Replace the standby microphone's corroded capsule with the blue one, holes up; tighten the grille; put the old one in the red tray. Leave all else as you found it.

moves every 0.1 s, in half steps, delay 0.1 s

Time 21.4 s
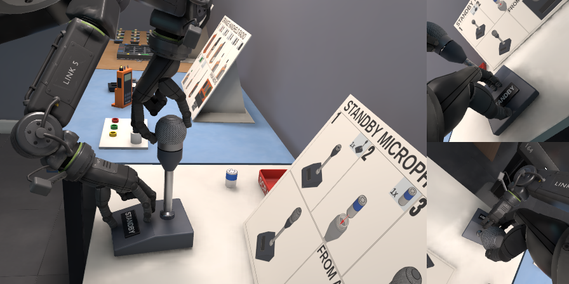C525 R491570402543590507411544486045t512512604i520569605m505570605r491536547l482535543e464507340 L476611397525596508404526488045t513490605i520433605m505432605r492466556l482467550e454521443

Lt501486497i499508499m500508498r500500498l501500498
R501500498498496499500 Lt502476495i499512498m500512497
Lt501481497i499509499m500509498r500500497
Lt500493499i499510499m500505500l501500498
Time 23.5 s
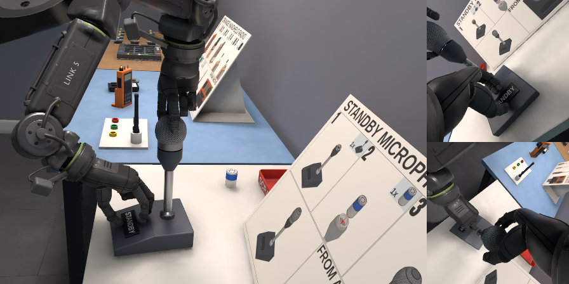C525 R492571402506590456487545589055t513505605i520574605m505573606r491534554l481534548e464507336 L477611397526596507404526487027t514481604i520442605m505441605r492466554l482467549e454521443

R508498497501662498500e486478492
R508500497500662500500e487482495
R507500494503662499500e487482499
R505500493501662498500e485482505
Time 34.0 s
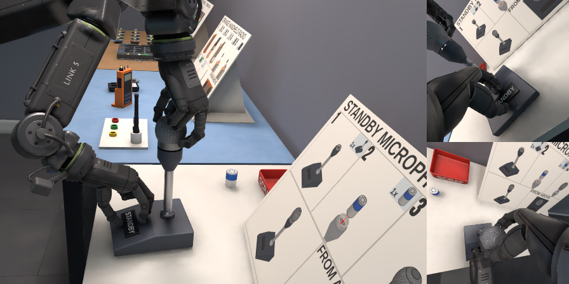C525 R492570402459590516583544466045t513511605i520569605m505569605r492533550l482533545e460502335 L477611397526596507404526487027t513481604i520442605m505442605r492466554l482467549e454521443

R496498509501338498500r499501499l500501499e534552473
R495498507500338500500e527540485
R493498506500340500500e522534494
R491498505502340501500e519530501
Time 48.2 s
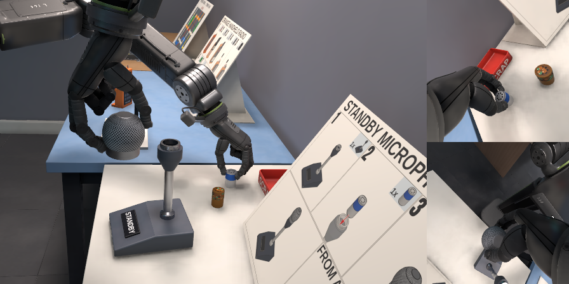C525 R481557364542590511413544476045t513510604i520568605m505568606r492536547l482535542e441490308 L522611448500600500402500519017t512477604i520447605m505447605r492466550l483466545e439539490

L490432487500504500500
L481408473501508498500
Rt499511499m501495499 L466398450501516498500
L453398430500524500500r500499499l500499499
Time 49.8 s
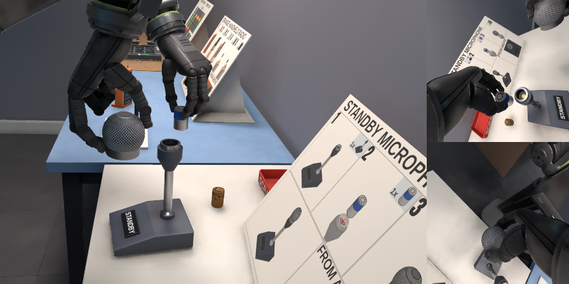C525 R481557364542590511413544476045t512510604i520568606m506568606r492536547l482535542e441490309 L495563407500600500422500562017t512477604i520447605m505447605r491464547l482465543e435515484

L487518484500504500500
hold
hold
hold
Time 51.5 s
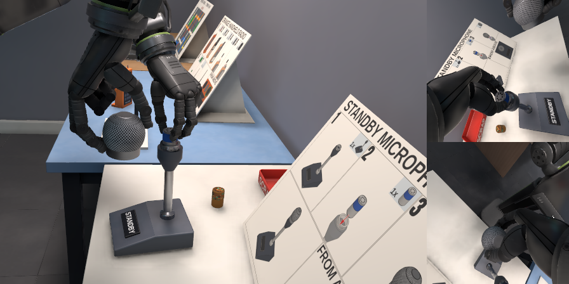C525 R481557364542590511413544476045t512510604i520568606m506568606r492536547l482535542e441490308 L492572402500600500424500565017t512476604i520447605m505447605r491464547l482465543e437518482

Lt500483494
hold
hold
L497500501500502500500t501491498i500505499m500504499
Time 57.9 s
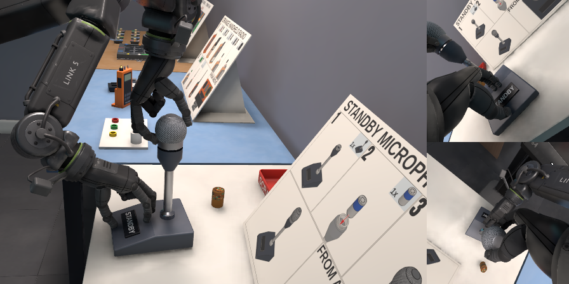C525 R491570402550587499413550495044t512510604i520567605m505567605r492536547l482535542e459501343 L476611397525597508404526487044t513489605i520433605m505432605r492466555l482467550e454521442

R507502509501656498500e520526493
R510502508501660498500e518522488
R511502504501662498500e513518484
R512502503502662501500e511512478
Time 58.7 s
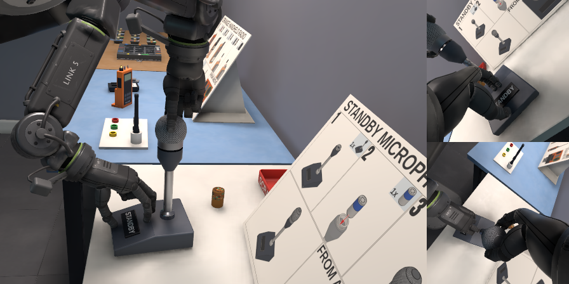C525 R492570403492586450505550586044t513511605i520568605m505568605r492536547l482535542e464507339 L476611397525596508404526488043t513488604i520433605m505432605r492466555l482467550e454521442

R509502488501662498500e494490472 Lt500501501
R507502488498662499500e487482478
R503502486500662500500e485480483 Li500498500
R501502486500662500500e480472492 Lm500499501
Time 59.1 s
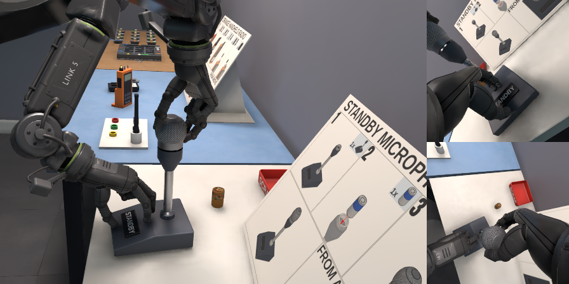C525 R492571402457587474570550551044t513511605i520568605m505568605r492536547l482535542e463505335 L476611397526596508404527488043t513489604i520433606m505433605r492466555l482467550e454521442

R498502484500662500500e481476494
R495502485498660499500e479472505
R492502488497660501500e482480508
R491500490497660501500e480476518
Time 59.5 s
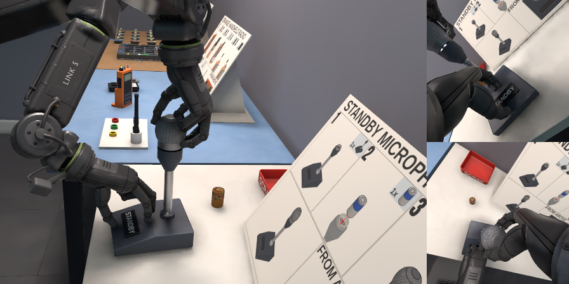C525 R492571402453586517584550479044t514511605i520568605m505567605r492536547l482535542e460501333 L476611397525596508404526488044t513489605i520432605m505432605r492466555l482467550e454521442

R490502492500658500500t499523495m500490498e476474527 Lt500501500
R490500494500638500500e475474531
R491500496500610500500e483484526
R494500498499570502500e493494517 Li499500500
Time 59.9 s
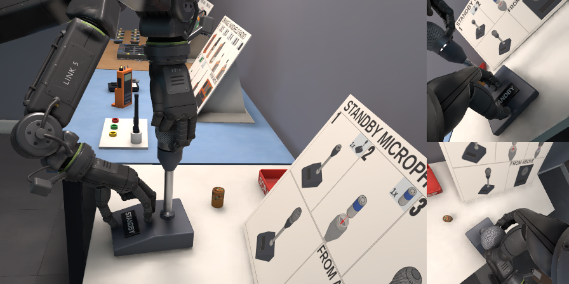C525 R492571402481586547540550423044t513510605i520567605m505567605r492536547l482535542e456497337 L476611397525596508404526488044t513489605i520432605m505433605r492466555l482467550e454521442

Lm501499501
hold
R499500497500504500500
hold
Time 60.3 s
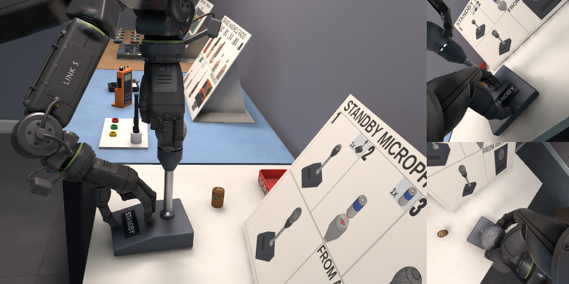C525 R492571402495587550515550415044t512510605i520567605m505567605r492536547l482535542e455496339 L477611397525596508404526487044t513489605i519432605m505433605r492466555l482467550e454521442

Lm500498501
Rt501518497i499492499m500493499
R499500497500498500500t500506500i500497500m500498500 Li501500500
R499500497500496500500t500499500i500501500m500501500
Rt500499500i500502500m500502500
R500500500500492500500t500499500i500503500m500503500
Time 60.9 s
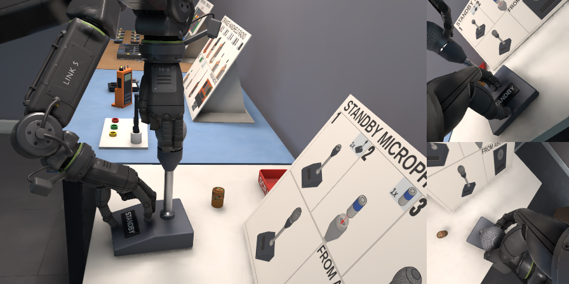C525 R492571401495587550515550415047t512507605i520567605m505567606r492536547l482535542e455496339 L476611397525596508404526487044t513489604i520432605m505432605r492466555l482467550e454521442

R503496503493476502500t500499500i500503500m500503500
R504494506486450503500t500497500i500505500m500505500r500499501l500499501 Lt499502500
R506494507485412500500 Li500501501
R508496507489378500500t500499500r500498505l500499503e523524485 Lm501498502
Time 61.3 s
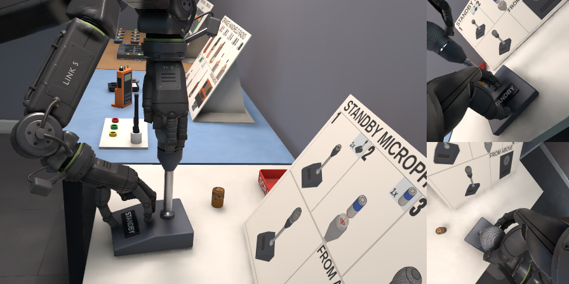C525 R492570401487589544528546416053t513505605i520572605m505571605r492536547l482535543e456497339 L476611397525596508404526487044t513489604i520432605m505432605r492466555l482467550e454521442

R508498507496356499500r500499504e526528472 Li500501500
R506500507498346499500l501499505e529534464 Lt501500500
R503500508500340500500r500500504e530538462 Lt501499500
R502500507501340498500r500499504l500500503
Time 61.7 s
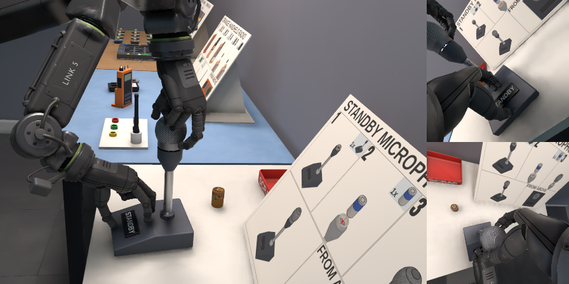C525 R492570402461590521579544457055t512505605i520573605m505573605r492534551l482533547e460501336 L476611397526596508404527487045t512490604i520433605m505433605r492466555l482467550e454521442

R499500508500338500500r500499503l500500501e531546469
R499500508500340500500l500500501e523536479 Lt501498500
R497500507502338501500r500500501e522536487
R495500507502340501500e523540490
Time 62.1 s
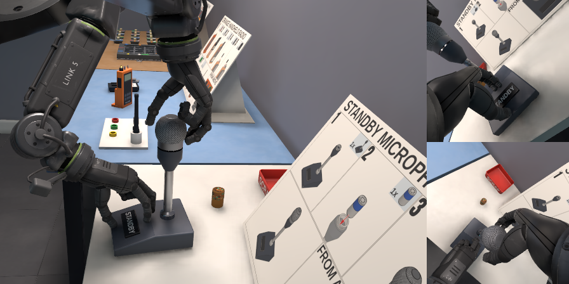C525 R492570402459590483583544533056t512505605i520574605m505573605r492533555l482533549e464507332 L476611397526596508404527487045t512490604i520433605m505433605r492466555l482467550e454521442

R493500506502338501500l500500501e520534497 Li500499500m500497501
R492500503502338501500e515526506
R490500503500338500500e507510516
R491500501502338501500e501502520
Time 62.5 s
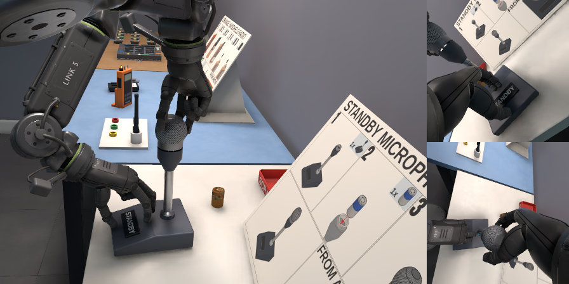C525 R492570402486590458527544585056t512505605i520574605m505574606r492534556l482533550e467512331 L476611397525596508404526487044t512489604i520433605m505432605r492466555l482467550e454521442

R492500499500340500500e497494525 Lt501498500
R493500497502340501500e494492526
R493500495502338501500e497498523
R494500493500338500500e497496523
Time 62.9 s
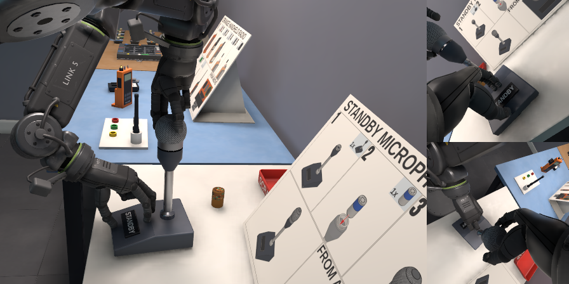C525 R492570402524590463452544576056t512505605i520574605m505574606r492534556l482533550e467512334 L476611397525596508404526488044t513489604i520432605m505432605r492466555l482467550e454521442

R494500493500338500500e492486525
R497500492500342500500e479466531 Lm500498501
R498498493499364502500e471458529
R500498496499392502500e472460528
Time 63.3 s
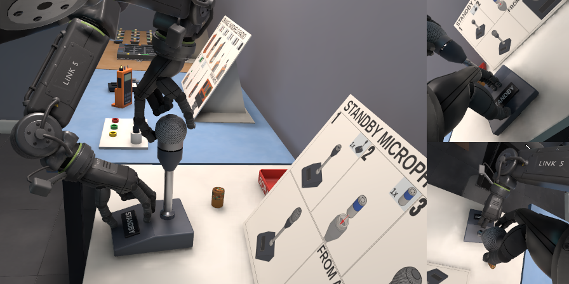C525 R492570402544590495411544512056t512505605i520574605m505573606r492534556l482533550e466510338 L476611397525596508404526488044t513489604i520432605m505432605r492466555l482467550e454521442

R499498497500430500500
hold
hold
Lt501499500
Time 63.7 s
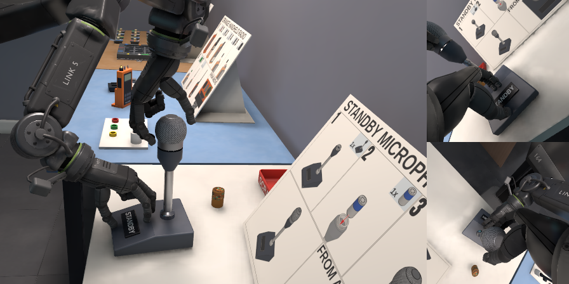C525 R491570402542590512413544477056t512505605i520574605m505573606r492534556l482533550e463505341 L476611397525596508404526488044t513489604i520432605m505432605r492466555l482467550e454521442

hold
Lm501499501
Rt500502500i500498500m500497500
R501500498500498500500t500508500i500492500m500491500 Lm501499502
R501502498500496500500t500501500i500499500m500498500
Rt500506500i499498500m500498499r500500499l500500499e498498506
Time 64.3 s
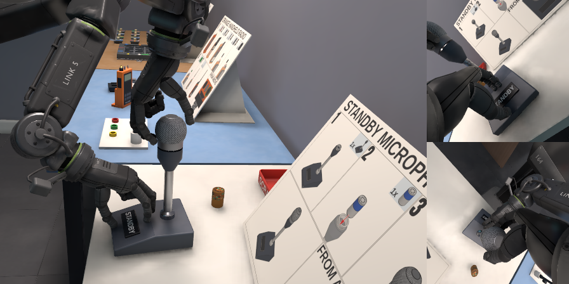C525 R491570402542590512414544476049t513509605i520570605m505570606r492534556l482533550e462505341 L476611397525596508404526487044t513489604i520432605m506432605r492466555l482467550e454521442

Rt501512499i499495500m500495499r500500498l500500498
Rt501520497i499490499m500490498r500500497l501500498
R500498500500504500500l501500498 Lm500499502
R499500502500526500500t501521496i499488498m500487497r500500498l501501498 Lt500499501
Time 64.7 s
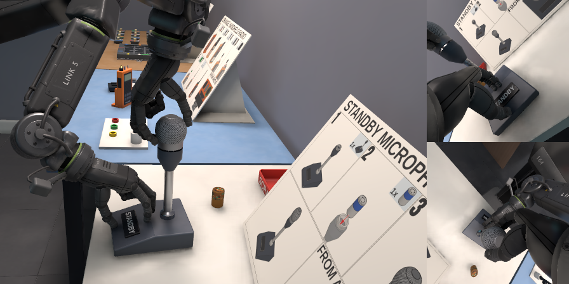C525 R492570402542590513414544475046t512511605i520570605m505570605r492534553l482533548e462504341 L476611397526596508404526487044t513489604i520432605m506432605r492466555l482467550e454521442

R501500503500556500500r500500498 Li499500500
R500500506500594500500t502520496r500500498l500500498e503504499
R502498507500626500500r500500498l500500498e510512491 Lm500498501
R503500508500648500500e513516484
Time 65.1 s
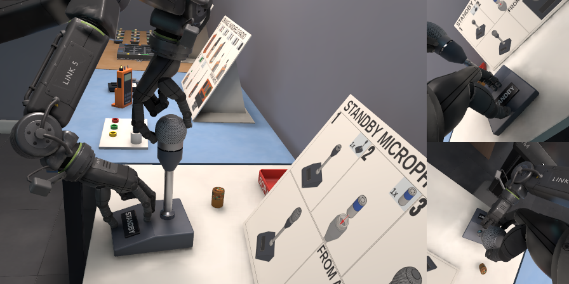C525 R492570402544590498410544503045t511512604i520569605m505570605r492533551l482534546e462504341 L476611397525596508404526487044t513488605i519432605m505432606r492466555l482467550e454521442

R505498509502658501500t503520496i499488499r500500498l500500498e514518475 Lt500500499i501500500
R508498507502660501500e516520472
R509498506502662501500e512514470
R510500502502662501500r500501498l500501499e504504474
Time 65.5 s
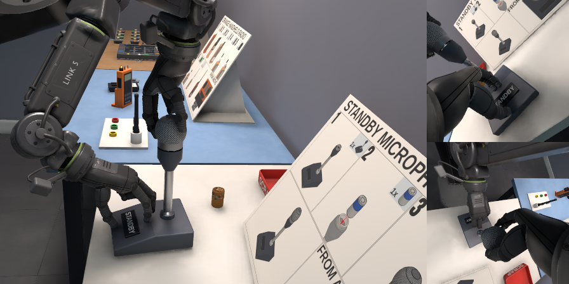C525 R492570402528590466443545569045t512512604i520570605m505570605r492533549l482534544e464507338 L476611397525596508404526487044t513489604i520432605m505432605r492466555l482467550e454521442

R511500500503662499500e496494477
R510500497503662499500e490486481 Lt499500500
R510500496503662499500e485480488
R509500495501662498500r499501499e484478491
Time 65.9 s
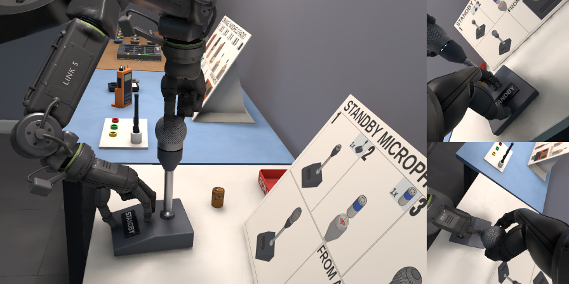C525 R492570402492590456516544588045t513513604i520570605m505570605r492534548l482535543e464506335 L476611397526596508404526488044t513489604i520432605m505432605r492466555l482467550e454521442

R507500492500662500500e487482495
R506498490501662498500e489486496
R504498489501662498500e486482503
R503498488501662498500e486484507
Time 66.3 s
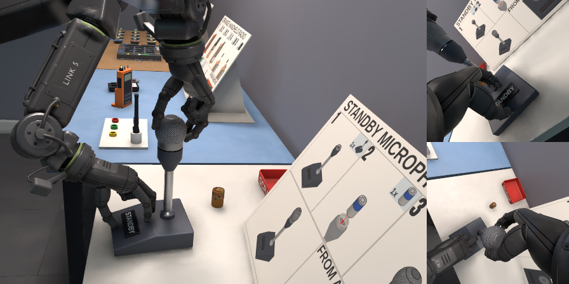C525 R492570402461590478578545544045t514513604i520570605m505570605r491535547l482535543e462503334 L476611397526596508404526487044t513489604i520432605m505432605r492466555l482467550e454521442

R500500489501662498500
R498500488498662499500
R496500490498662499500t499519497r500501500e471468540
R495498491498662499500e475472542
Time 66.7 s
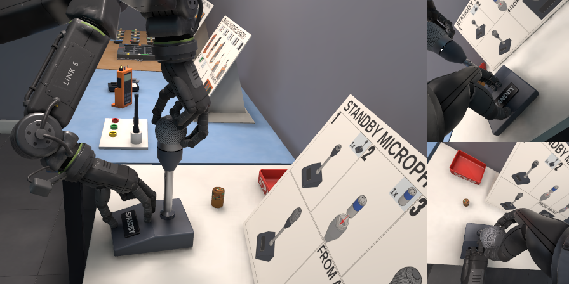C525 R492570402459589517583545467045t514512604i520570605m505570605r491535547l482535543e459500336 L477611397526596508404526487044t513489604i520432605m505433605r492466555l482467550e454521442

R493498491498658499500e482482536
R492498493498638499500
R493500495498610499500
R494498498498570499500 Lm501498501
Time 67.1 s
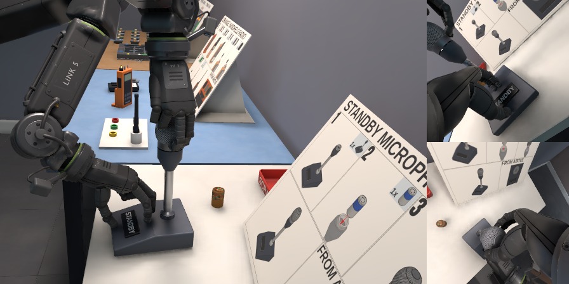C525 R492570402484590541533544417045t513511605i520569605m505569605r491536547l482535543e455496341 L477611397526596508404526487044t513489604i520432605m505433605r492466555l482467550e454521442

Rt500522496i499489499m500489498
R498498499
Lt499500501
Li499500501
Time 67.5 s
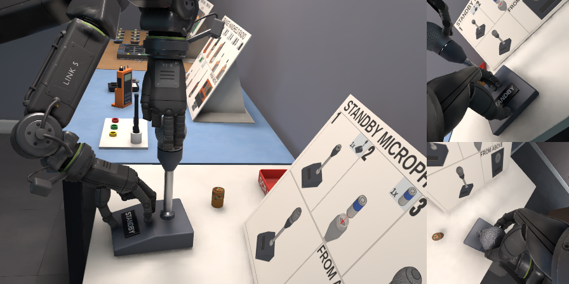C525 R492570402494590543513544411045t512511605i521569605m505569605r491536547l482535543e454496343 L476611397525596508404526487044t513489604i520432605m505432605r492466555l482467550e454521442

hold
Rt501516497i499492499m500491498 Li499501500
R498500499500498500500t500506500i500497500m500497500 Lt500501500
R498500499500496500500t500499500i500501500m500501500
Rt500499500i500502500 Lm500498501
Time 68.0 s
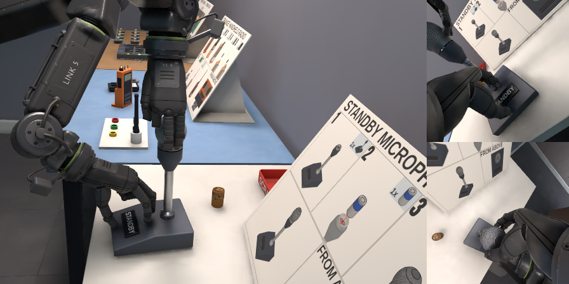C525 R492570402493590543514544411046t512510605i521569606m506569605r491536547l482535543e454496344 L476611397525597508404526487044t512488605i519433605m506432605r492466555l482467550e454521442

R500498500500494500500t500499500i500502500m500502500 Lt500501499
R502498501500478500500t499498500i500502500m500503500
R504498501500452500500t499496500i500504500m500504500 Li501500500
R506500502500412500500i500502500m500503500e516514476
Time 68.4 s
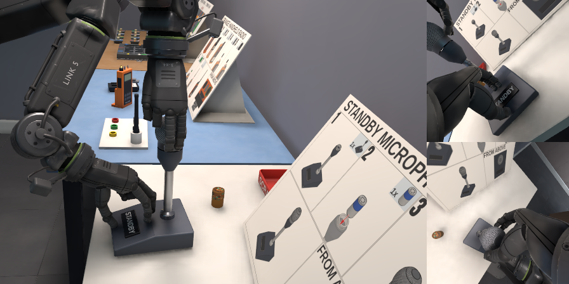C525 R492570402490590543520544412051t512508605i521571606m506572605r491536547l482535543e454496343 L476611397525596508404526488044t512489604i519433605m506432605r492466555l482467550e454521442

R505500504500378500500t500498500i499501500m500501500r500498502l500499503
R507500505500354500500m500499500r500498506e526526461
R506500507500344500500t501500500r500500504l501498504e530532458
R503500508500340500500r500500503l501498503e533538459
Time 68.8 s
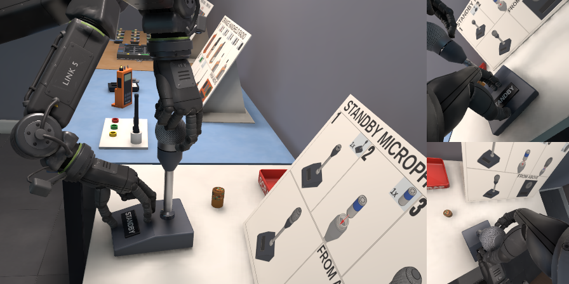C525 R492570402466590528568544442055t512505605i520573606m506574605r491534551l482534546e458499339 L476611397526596508404527488045t512489604i520432605m506432605r492466555l482467550e454521442

R501500509500340500500r500500502 Lt501500501
R498500510502340501500e535548466
R499500508503340499500r500500502l500500501e534552473
R497500507503340499500r500500502e532550480 Lt501500500
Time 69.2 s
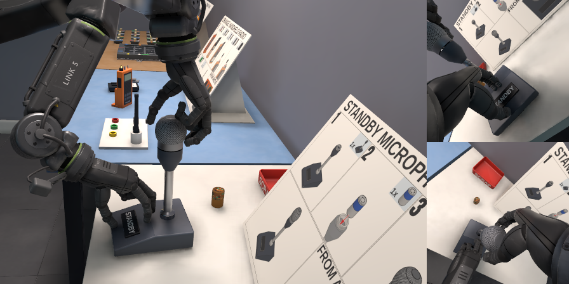C525 R492570402456590492588544515055t513505605i520573606m506573605r492534553l482532548e463505333 L476611397525596508404526488044t512489605i520432605m506432605r492466555l482467550e454521442

R495500507501340498500e524540493 Lm499498502
R493500506500338500500l500501501e522536500
R491500505500338500500r500500501e514524508
R490500503500338500500e507512516
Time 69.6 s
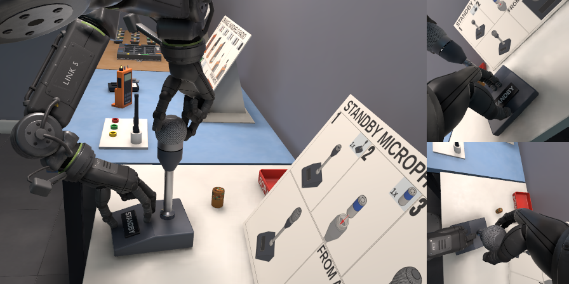C525 R492570402478590462545544577055t513505605i520574606m506573605r492534555l482532549e467512330 L477611397525596508404526488044t512489605i520433605m505432605r492466555l482467550e454521442

R491500501502338501500e501502520
R490500498502338501500e497494525
R493498497500338500500e496492526
R493498497500338500500e499496525
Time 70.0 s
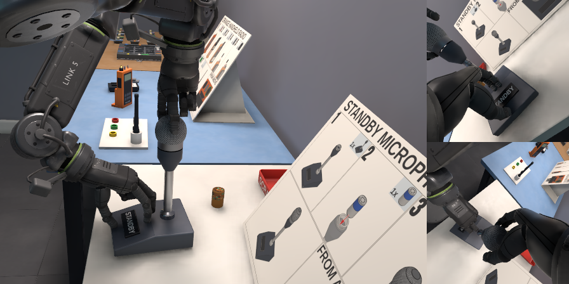C525 R492570402515590459469544584056t513505605i520574606m505574605r492534556l482533550e468513333 L476611397526596508404526488044t512489604i520433605m505432605r492466555l482467550e454521442

R493498495500340500500e499500523 Lt501499500
R494500493499340502500e492488525 Lm500498501
R497500492499342502500e477466530
R498500493499362502500e470456531 Li499500500
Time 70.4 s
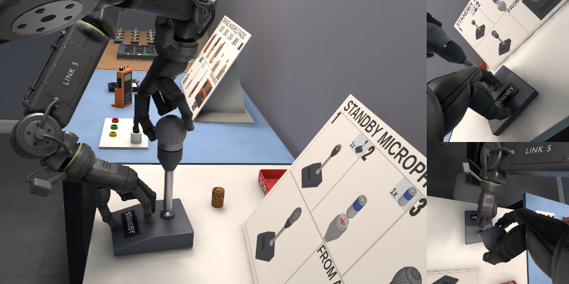C525 R492570402542590485416544530055t513505605i520573606m506574605r492534556l482533550e467512336 L476611397526596508404526488044t512489604i520432605m505432605r492466555l482467550e454521442

R500500496500390500500e472458528
R499500497500430500500
hold
hold
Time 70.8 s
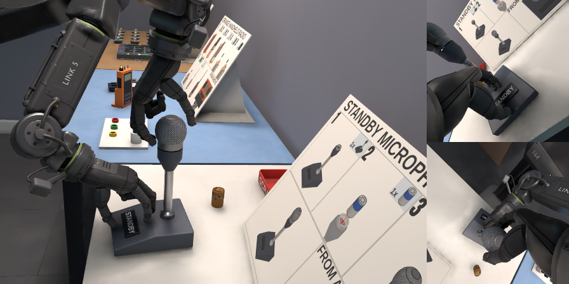C525 R492570402543590510413544479055t513505605i520573606m506573605r492534556l482533550e463505340 L476611397525596508404526488044t513489604i520432605m505432605r492466555l482467550e454521442

R500500500
Lm500499501
hold
Rt500502500i500498500m500497500
R500500500500498500500t500507500i500493500m500492500
R500500500500496500500i500493500
Rt500504500i500499500m500498500r500500499
